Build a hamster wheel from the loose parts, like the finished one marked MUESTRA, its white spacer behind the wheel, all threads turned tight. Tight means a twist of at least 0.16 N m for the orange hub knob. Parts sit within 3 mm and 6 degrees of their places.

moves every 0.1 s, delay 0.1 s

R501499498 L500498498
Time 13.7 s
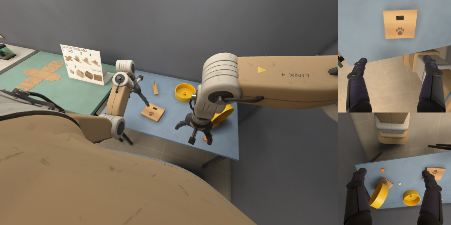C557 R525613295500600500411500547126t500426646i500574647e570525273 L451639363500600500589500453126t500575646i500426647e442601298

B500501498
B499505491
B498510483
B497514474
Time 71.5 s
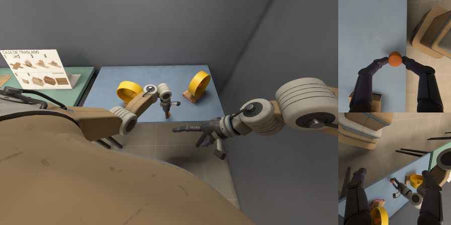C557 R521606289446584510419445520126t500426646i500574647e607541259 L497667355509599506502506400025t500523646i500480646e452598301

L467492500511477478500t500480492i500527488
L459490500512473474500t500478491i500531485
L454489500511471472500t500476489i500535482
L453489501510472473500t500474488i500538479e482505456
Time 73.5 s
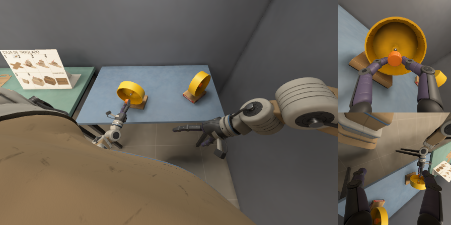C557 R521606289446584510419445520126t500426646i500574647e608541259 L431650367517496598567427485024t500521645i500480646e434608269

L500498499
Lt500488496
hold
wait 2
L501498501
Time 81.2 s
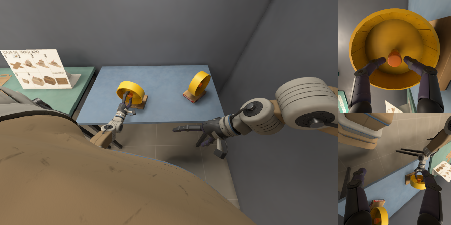C557 R522605289446584510419445520126t500426646i500574647e608541259 L433649381518497598500600503041t500529646i500471647e425607270

L500500498490502448500
L501500498491502447500
L501500498491502448500
L501499499491502449500
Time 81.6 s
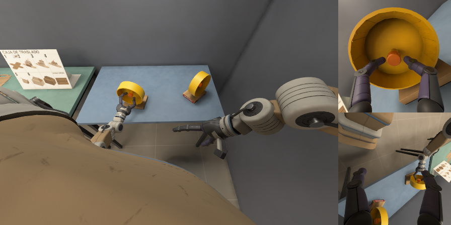C557 R521605289446584510419445520126t500426646i500574647e608541259 L433650381519497598578561487041t500529646i500471647e428608273

L501499498490502448500
L502499498491502447500
L502499498491502448500
L502498499491502452500
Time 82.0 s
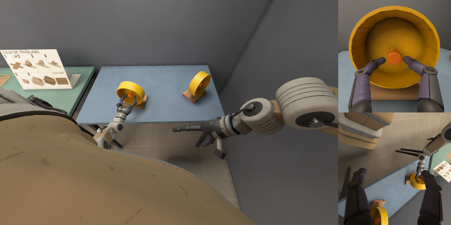C557 R521605289446584510419445520126t500426646i500574647e608541259 L433650380519496598598495481041t500529646i500471647e431607276

L501498498494501470500
hold
hold
hold
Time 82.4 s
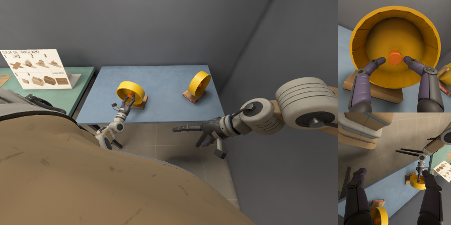C557 R521605289446584510419445520126t500426646i500574647e608541259 L433650380519497598584450482041t500529646i500471647e432607278

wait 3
L500496499
L500495500
L501495499
L501495499
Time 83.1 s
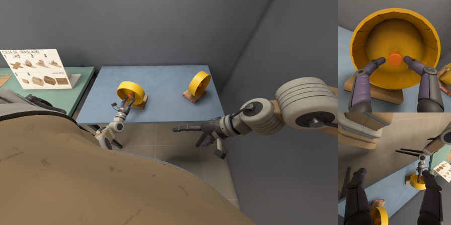C557 R521605289446584510419445520126t500426646i500574647e608541259 L433649380519497598585450482041t500529646i500471647e432607278

hold
hold
hold
Lt500494500i500505500
hold
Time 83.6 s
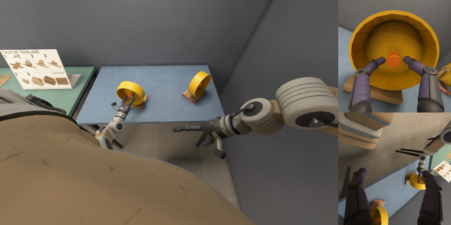C557 R521605289446584510419445520126t500426646i500574647e608541259 L433649380519497598585450482041t500529646i500471647e433608277

Lt500494500i500505500
Lt500494500i500505500
Lt500494500i500505500
Lt500498500i500501500
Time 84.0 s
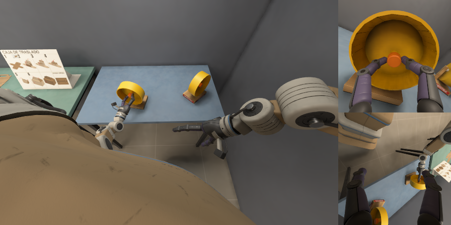C557 R521605289446584510419445520126t500426646i500574647e608541259 L433649380519497598585450482028t500522647i500476647e433608277

L500498499t500489495i500516494
Lt500479490i500531486
Lt500472486i500540478
Li500539479
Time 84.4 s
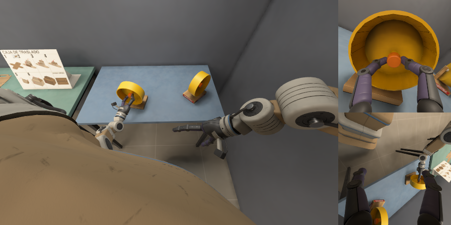C557 R521605289446584510419445520126t500426646i500574647e608541259 L433649381519497598585450482024t500520646i500478646e433608277

L500498498503499511500
L500498498506499532500
L500498498509499547500
L500498499510498551500
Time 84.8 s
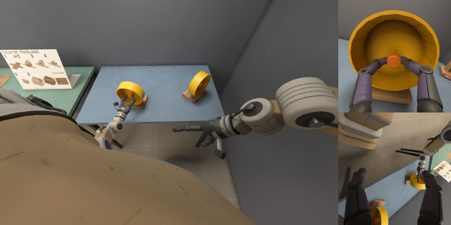C557 R521605289446584510419445520126t500426646i500574647e608541259 L433649380519497598596480481024t500519645i500479646e432608276

L500498499510498551500
L500497498510499552500
L500497498509499551500
L500497498509498550500
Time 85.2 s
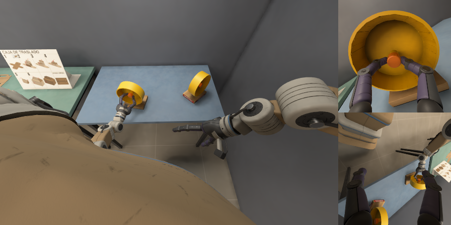C557 R521605289446584510419445520126t500426646i500574647e608541259 L433649381520496598581556486023t500519646i500479646e429608273

L500497498510498551500
L500497498510498551500
L500497499510498551500
L500497499509499551500
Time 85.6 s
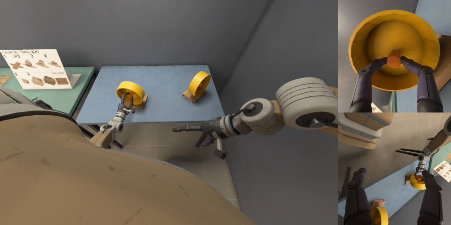C557 R522605289446584510419445520126t500426646i500574647e608541259 L433649380519497598528596498023t500519646i500479646e426607271

L500497498509498552500
L501498498510498552500
L501498498510499551500
L500498498510498552500
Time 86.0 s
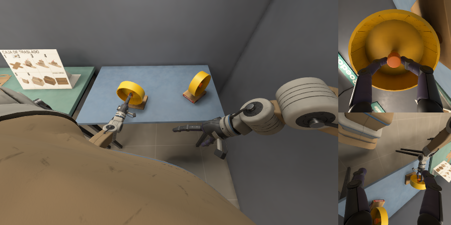C557 R522605289446584510419445520126t500426646i500574647e608541259 L433648381519497598453588512023t500519646i500479646e422607270

L500497499510498551500
L501497499509498551500
L501498499509498551500
L500498499510498550500
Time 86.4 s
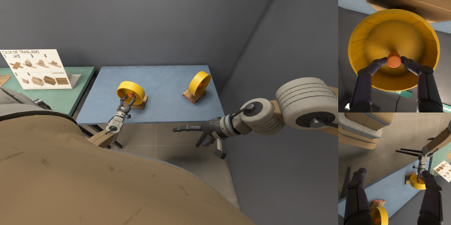C557 R522605289446584510419445520126t500426646i500574647e608541259 L433648381519498598403517519023t500519645i500479646e419605272

L501498499510498552500
L501498499510498551500
L501499498510498551500
L501499499510498552500
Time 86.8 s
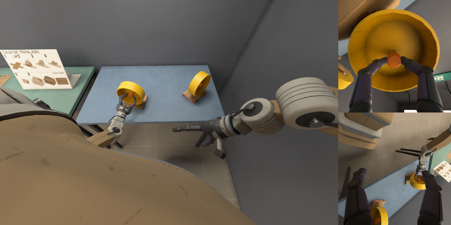C557 R522605289446584510419445520126t500426646i500574647e608541259 L433648381518497598420442513023t500519645i500479646e417605275

L501498499509498551500
L500499499509498552500
L501499499508499540500
L501498499504500519500
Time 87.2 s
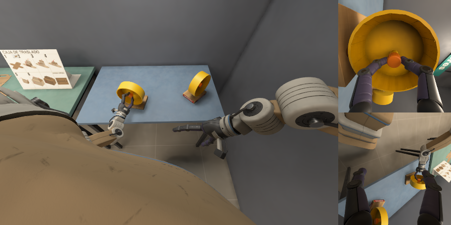C557 R522605289446584510419445520126t500426646i500574647e608541259 L433648381518497598482402500023t500519645i500479646e416604279

L501498499
hold
hold
hold
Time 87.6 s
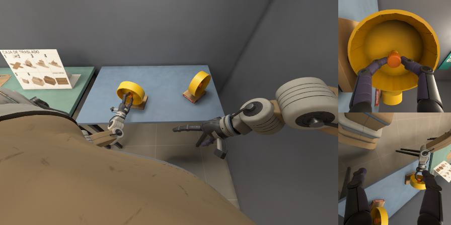C557 R522605289446584510419445520126t500426646i500574647e608541259 L433648381519497598492400498023t500519645i500479646e416604280

Lt500486494i500521492
Lt500501500i500501500
Lt500502500i500498500
Lt500504500i500496500
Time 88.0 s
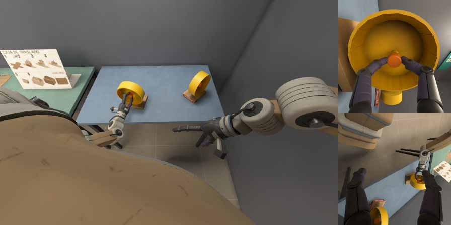C557 R522605289446584510419445520126t500426646i500574647e608541259 L433648381519497598491400498026t500521646i500478646e416604280

Lt500507500i500493500
Lt500508500i500493500
Lt500505500i500496500
Li500499500
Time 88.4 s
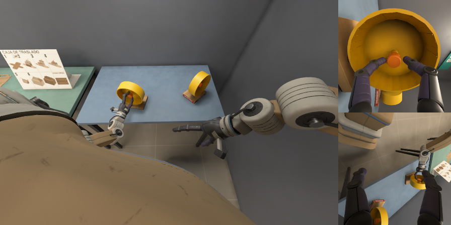C557 R522605289446584510419445520126t500426646i500574647e608541259 L433648381519497598491400498041t500529646i500471646e416604280

L500498499498500488500
L500499499494501468500e502502492
L500499498491502454500
L499498498491502449500
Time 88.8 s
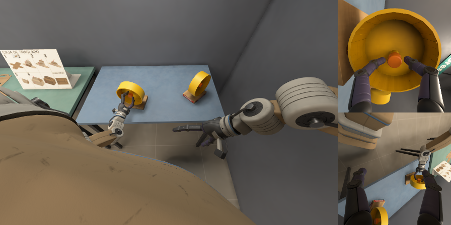C557 R522605289446584510419445520126t500426646i500574647e608541259 L433649381518497598461408504041t500529646i500471646e416604278

L499498498491502449500
L500498499491502451500
L500498499490502449500
L500499499490502449500
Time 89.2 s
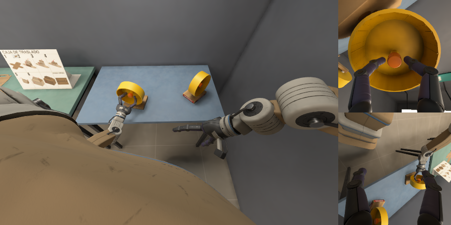C557 R522605289446584510419445520126t500426646i500574647e608541259 L433648381519496598413454515041t500529646i500471646e418605275

L500499498491502450500
L500499498490502449500
L500499498490502449500
L500498499491502450500
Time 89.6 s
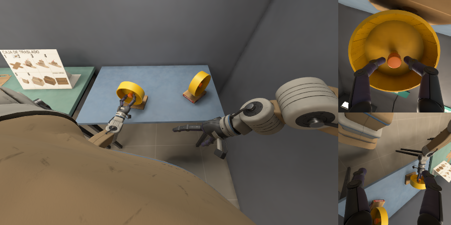C557 R522605289446584510419445520126t500426646i500574647e608541259 L433649381519497598406530519041t500529646i500471646e420606272

L500498499491502450500
L501499499490502449500
L501499498491502449500
L501498498491502450500
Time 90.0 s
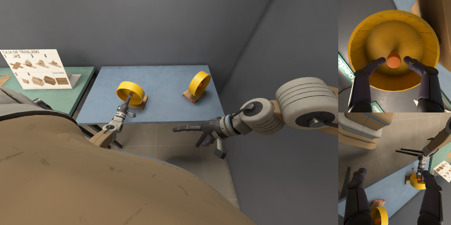C557 R522605289446584510419445520126t500426646i500574647e608541259 L433649381519497598464593510041t500529646i500471646e423607271

L501498499491502450500
L501498499491502450500
L501498498491502449500
L501498498491502449500
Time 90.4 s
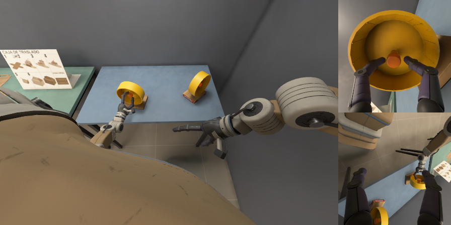C557 R521605289446584510419445520126t500426646i500574647e608541259 L433649381519496598538592496041t500529646i500471646e427607271

L501498499491502450500
L501498499491502450500
L501498498491502449500
L500497498491502449500
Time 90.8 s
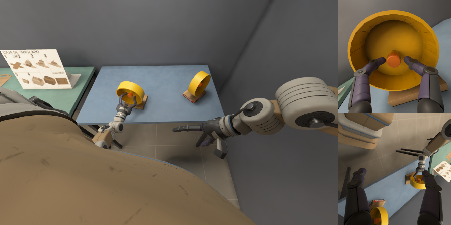C557 R521605289446584510419445520126t500426646i500574647e608541259 L433649380518496598591539484041t500529646i500471646e430608273

L500497499493502461500
L500498499496501481500
hold
hold
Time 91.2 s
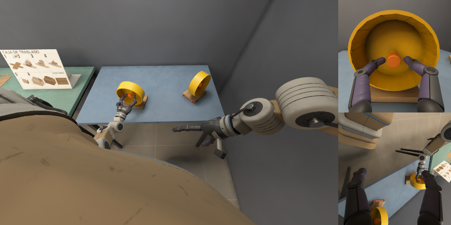C557 R521605289446584510419445520126t500426646i500574647e608541259 L433649380519497598598493481041t500529646i500471646e432608275

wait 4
Lt500496500i500504500
hold
Lt500496500i500504500
Lt500496500i500504500
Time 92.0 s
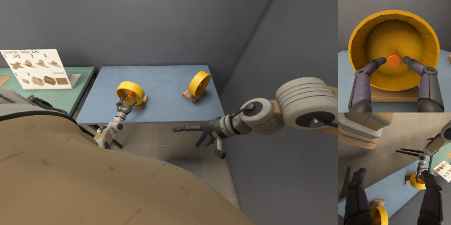C557 R521605289446584510419445520126t500426646i500574647e608541259 L433649380519497598598493481038t500528646i500473646e432608275

Lt500496500i500504500
Lt500496500i500504500
Lt500496500i500501500
Lt500499500i500501500
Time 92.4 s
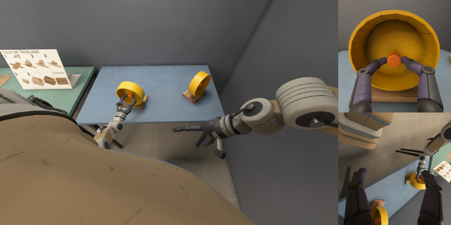C557 R521605289446584510419445520126t500426646i500574647e608541259 L433649380519497598598493481029t500522646i500477646e432608275

Lt500490497i500516495
Lt500480492i500531487
Lt500474487i500539479
hold
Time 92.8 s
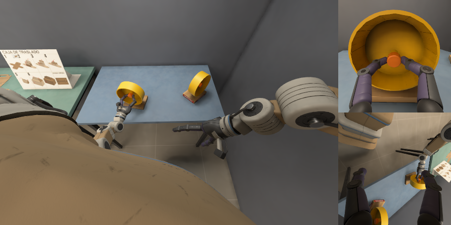C557 R521605289446584510419445520126t500426646i500574647e608541259 L433649380519497598598493481026t500521646i500478646e432608275

L501498498503500512500t500473487i500539479
L501498498507499533500
L500498499509498547500t500474488
L500498498509498551500
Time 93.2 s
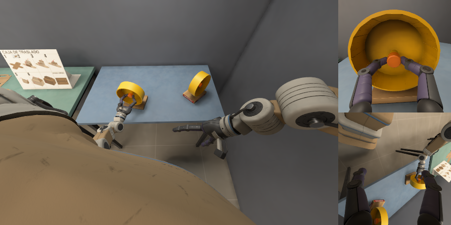C557 R521605289446584510419445520126t500426646i500574647e608541259 L433649380519496598597516482023t500519645i500479646e431608274

L500498498509498551500
L500498499510499551500
L500497499510499552500
L500497498509498551500
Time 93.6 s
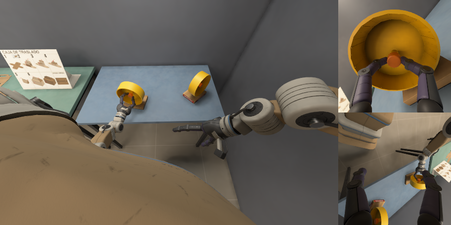C557 R521605289446584510419445520126t500426646i500574647e608541259 L433649381519496598565575491023t500519645i500479646e428607272

L500497498509498551500
L500498498509498551500
L500498498510498551500
L500497498510498552500
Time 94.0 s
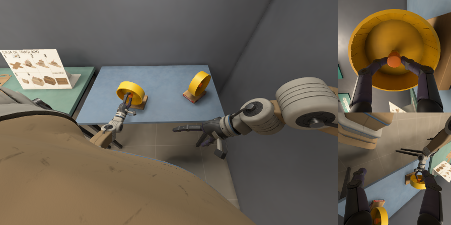C557 R522605289446584510419445520126t500426646i500574647e608541259 L433649381519497598494600505023t500520645i500480646e424607270

L500497499509498552500
L500497499509498552500
L501498498510498551500
L501498498510498551500
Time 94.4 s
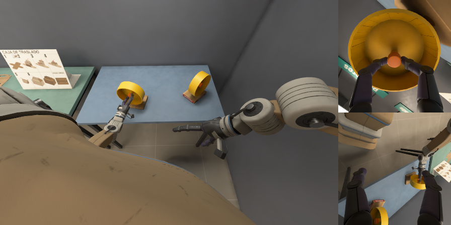C557 R522605289446584510419445520126t500426646i500574647e608541259 L433648381519497598419556517023t500520645i500480646e420606271

L501498499509498552500
L501498499509498551500
L501498498510498550500
L501498499510498551500
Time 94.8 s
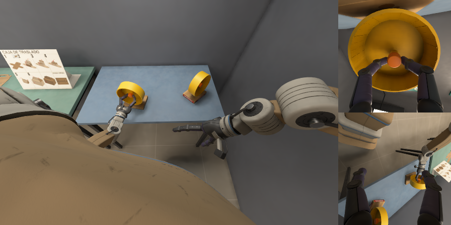C557 R522605289446584510419445520126t500426646i500574647e608541259 L433648381519497598403481518023t500520645i500480646e417605274

L501498499509498551500
L501498499509498551500e500499506
L501498499510498551500
L501498498510498552500
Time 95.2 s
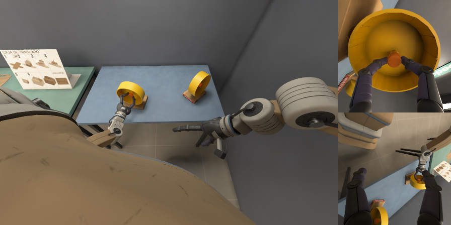C557 R522605289446584510419445520126t500426646i500574647e608541259 L433648381518497598445417508023t500520645i500480646e416604276

L501499498510499551500
L500499499509499550500
L500498499507498539500
L500498499504499519500
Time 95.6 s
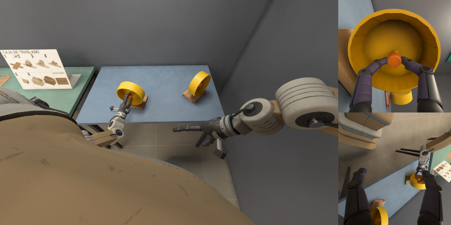C557 R522606289446584510419445520126t500426646i500574647e608541259 L434649381519497598509401495023t500520645i500480646e416604280

hold
hold
L501498498500500500500t500480491i500530486
Lt500493498i500511497
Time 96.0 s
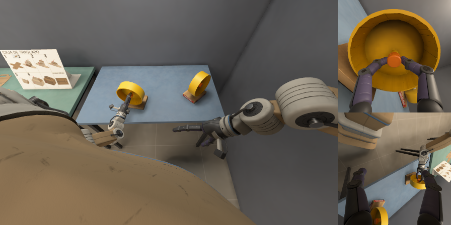C557 R521606289446584510419445520126t500426646i500574647e608541259 L433649381518496598535407490023t500520645i500480646e417604281

Lt500501500i500499500
Lt500503500i500497500
Lt500505500i500496500
Lt500508500i500494500
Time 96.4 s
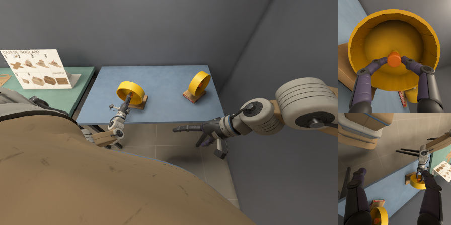C557 R522606289446584510419445520126t500426646i500574647e608541259 L434649381518497598535407490028t500522646i500477646e417603281

hold
Lt500504500i500497500
L500498499499500496500t500501500
L500498499496501479500
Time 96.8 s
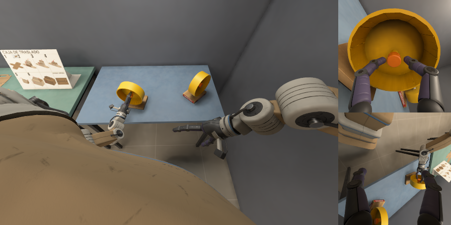C557 R522606289446584510419445520126t500426646i500574647e608541259 L434649381518497598535407490041t500529646i500472647e417603281

L500498498493501461500
L500498498491501452500
L500497499491502450500
L500498499491502450500
